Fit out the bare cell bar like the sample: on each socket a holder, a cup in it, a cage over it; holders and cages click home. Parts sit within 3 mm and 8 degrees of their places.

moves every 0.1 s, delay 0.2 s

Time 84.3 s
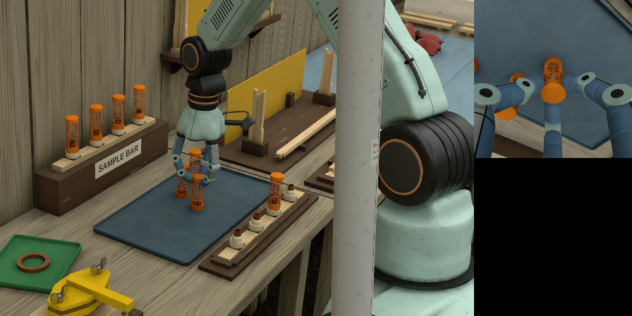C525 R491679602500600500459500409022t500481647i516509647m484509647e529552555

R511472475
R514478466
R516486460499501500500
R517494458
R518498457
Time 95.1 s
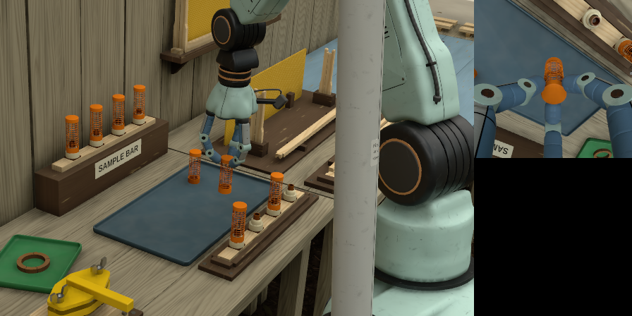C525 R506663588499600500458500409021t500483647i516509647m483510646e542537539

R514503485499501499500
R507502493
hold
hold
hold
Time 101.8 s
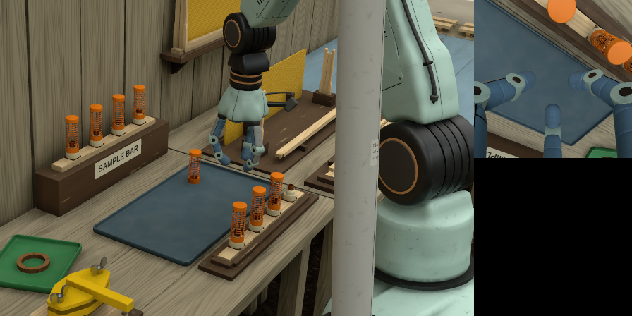C525 R509666596500600499457499410039t500471647i523514647m476513647e541540545

R475502540
R475503541
R476505540
R478509536
R481512530
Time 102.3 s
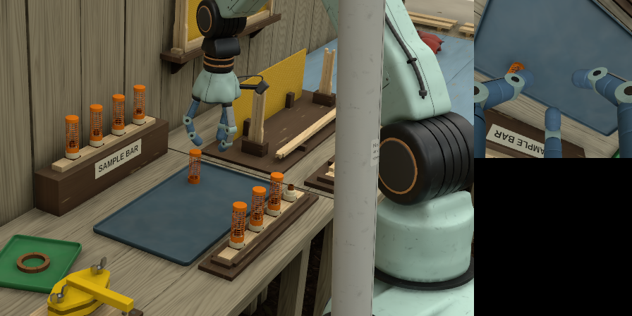C525 R496667618500600499457499410044t500470647i526515647m474515647e534552559

R488515519
R495516509
R498510503
hold
hold
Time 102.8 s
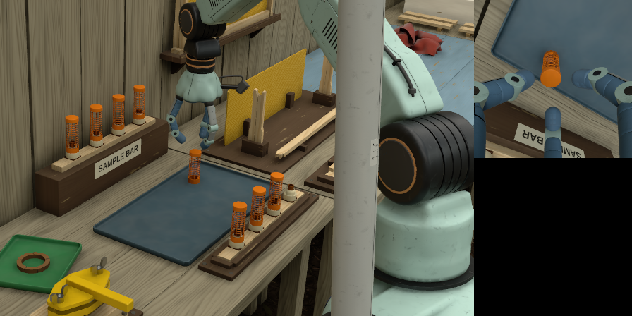C525 R488673632500600499457499410044t500470647i526515647m474515647e528566568

hold
R500507500t500506500i495497500m505497500
R500513501
R500515501t500506500i495497500
R500511500t500506500i495497500m505497500
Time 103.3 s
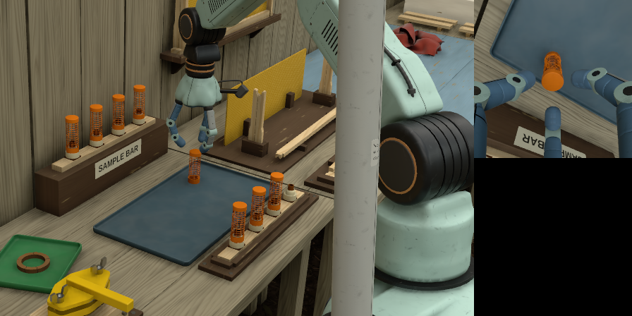C525 R488676632500600500457500410039t500473647i524514647m476514647e528567569

R500508499t500506500i495497500m505497500
R500504500t500506500i495497500m505497500
Rt500506500i495497500m505497500
Rt500502499i498499499m502499499
Rt500505498i494497497m506497497
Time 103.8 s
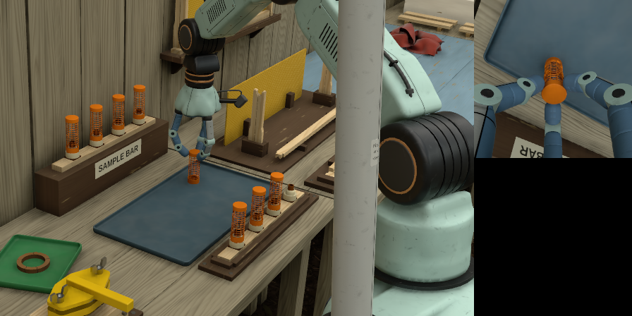C525 R488681632500600500457500410023t500482648i517510647m482510647e527570570

R500499500t500507496i490494495m509495495
R500491500i491495495
R502480499
R510471495
R520467491500501500500
R532472486
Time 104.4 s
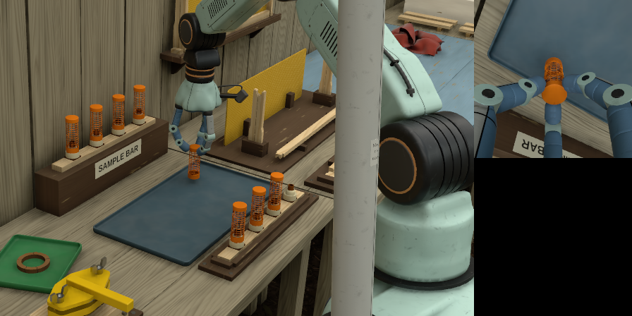C525 R489676632500600500457500410021t500483647i517510646m483510646e528567569

R541480481
R545489478
R546495478
R547498479
R547500479
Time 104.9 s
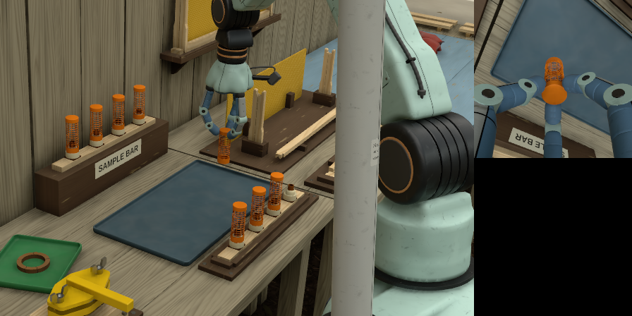C525 R506664623499600500456500410021t500483647i517510646m483510646e539550559

R543501480
R538500482
R528501487
R519503491
R509502496
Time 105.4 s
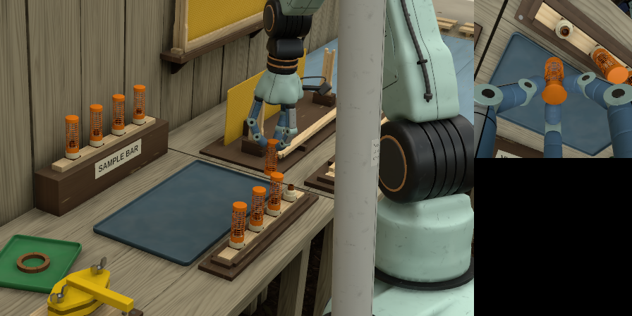C525 R529663611499600500456500410021t500483647i517510646m483510646e549540551

R503501499
hold
hold
R507504501
R513508502
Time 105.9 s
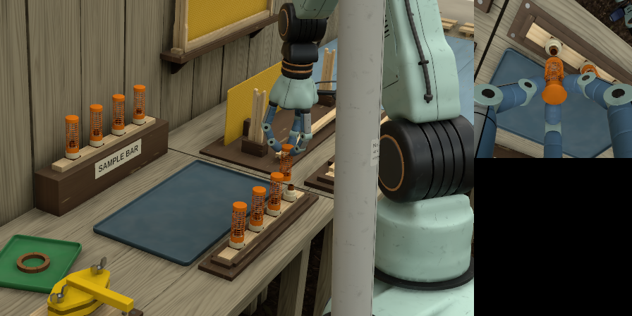C525 R534664609500600500456500410021t500483647i517510646m483510646e551539549

R511511502
R504512501
R500511500
R499510500
R500508500
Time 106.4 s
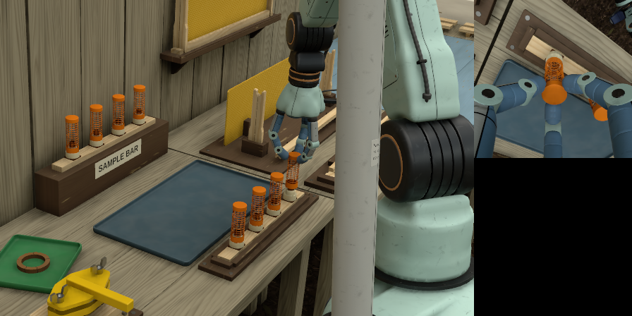C525 R538669609500600500456500410021t500483647i517510646m483510646e552541552

R500506500
hold
hold
hold
Rt500503498i496498498m504498498
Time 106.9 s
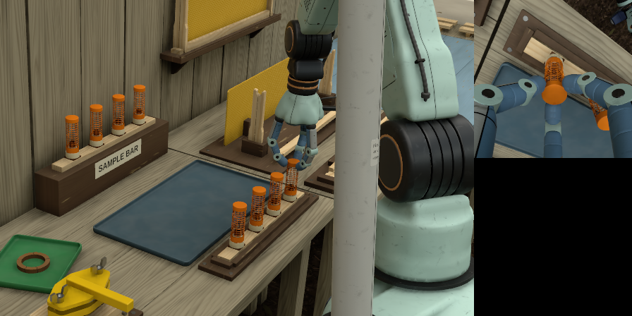C525 R538672609500600500456500410021t500483647i517510646m483510646e551542555

Rt500501500i499500500m501500500
Rt500498500i502501500m498501500
Rt500496500i503502500m496502500
Rt500493500i505503500m495503500
Ri504502500m497502500
Rt500497500i501501500
hold
R500497500
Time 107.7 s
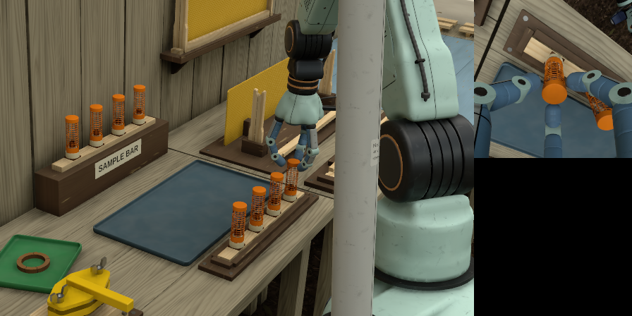C525 R538672609500600500456500410033t500476647i521512647m479513647e551542554

R500491500
R500488500
R500488499
R500492499
R500497499
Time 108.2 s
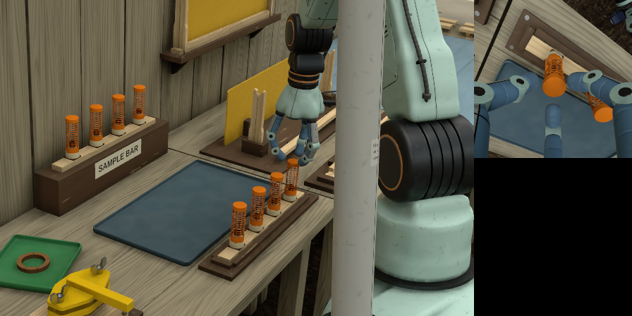C525 R538668609500600500456500410034t500476647i521513646m478513647e552541553

R500499500
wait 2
R500501501t500505500i496497500m504497500
hold
R500501501t500505500i496497500m504497500
R500501500t500505500i496498500m505497500
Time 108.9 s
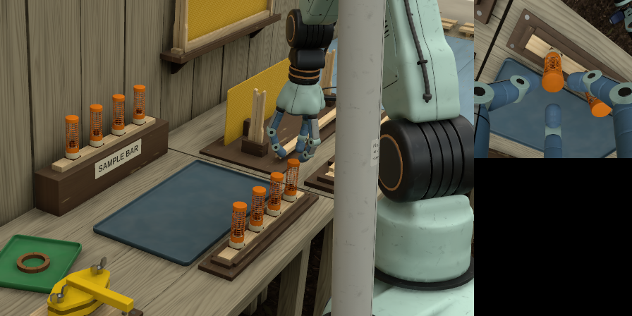C525 R538667609500600500456500410032t500477647i520512647m479512647e552540551

Rt500505500i496498500m505498500
R500501500t500505500i496498500m505498500
R500501500t500505500i496497500m505497500
R500501500t500505500i496497500m505497500
R500501500t500505500i495497500m505497500
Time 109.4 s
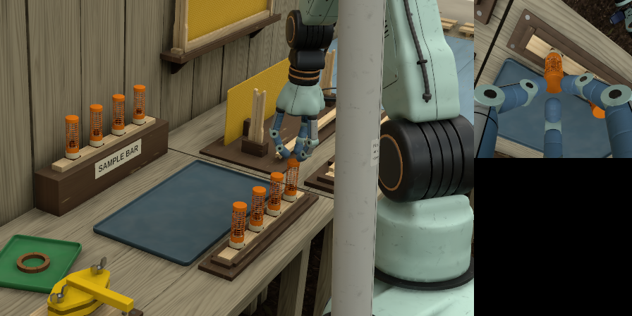C525 R538667609500600500456500410016t500485647i514508647m486508647e552540552

R500501500t500505500i495498500m505497500
R500501500t500505500i495498500m505497500
Rt500505500i495497500m505497500
R500503500t500502499i498499499m503498498
R500505500t500505497i494496496m507496496
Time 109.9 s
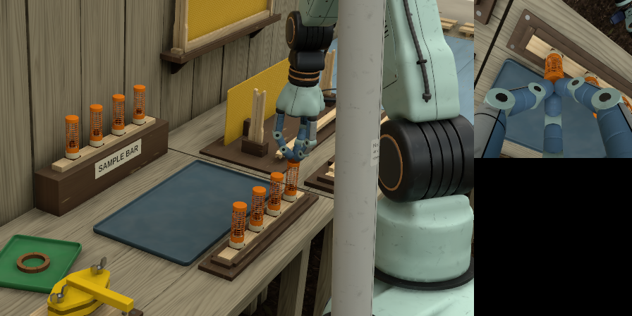C525 R538668609500600500456500410002t500492647i508505647m493505647e552540552

R499506500t500506497i493496496m507495496
R500508500t500508497i492495496m509495496
R501511499t500511494i487492492m513492492
R500514499t500513493i484491490m516490490
R500514499
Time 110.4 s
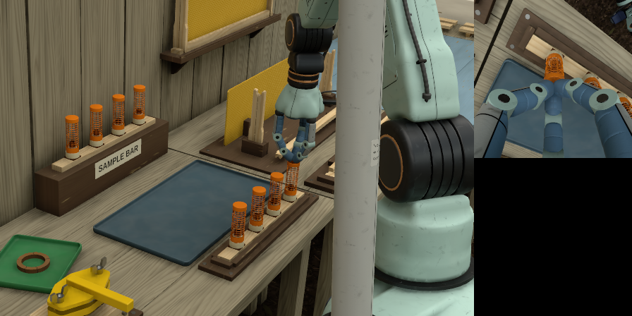C525 R538669609500600500456500410000t500494647i507504647m494504647e552541553

R500511500i485491491
R501501500
R501492500
R500490500
hold
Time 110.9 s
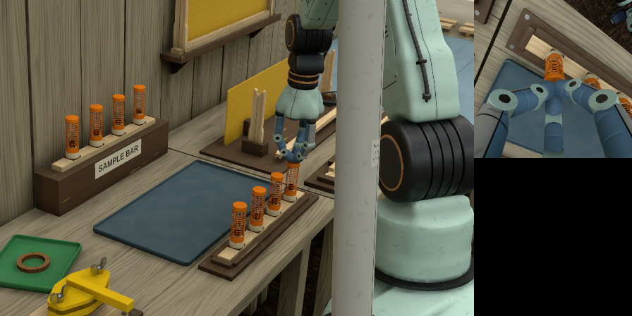C525 R538669609500600500456500410000t500494647i506504647m495504647e552541553

hold
hold
R498491501t500512494i486492491m515491490
R495481502t500492503i503501501m497501501
R492471504t500454507i538522507m462521507
